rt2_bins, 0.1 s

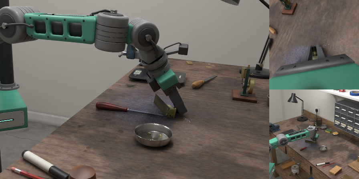R 551 548 23, 1 57 -82, 96 -24 -16, 20. Camera 1207 6 338, -82 48 -31, 49 87 6

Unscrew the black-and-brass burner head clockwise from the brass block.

0 127 128 128 125 115 130 254
